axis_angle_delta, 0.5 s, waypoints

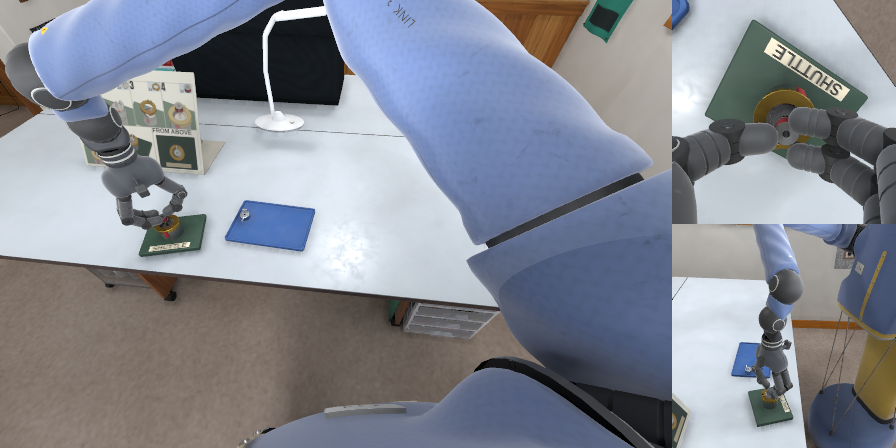R 695 287 79, 0 0 -100, -39 92 0, 7, tips 0 -16 159, 15 13 160, -15 13 160. Base. Camera 132 -20 610, 62 -16 -77, -25 -97 0

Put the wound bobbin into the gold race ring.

position: 0.0 -0.2 -0.4; rotation: -0.93 0.37 0.00 0.1; gripper: 0.0; thumb: 0.0 0.4 -0.2; index: 0.0 -0.4 -0.2; middle: 0.0 -0.3 -0.1
base: 0.0 0.0 0.0
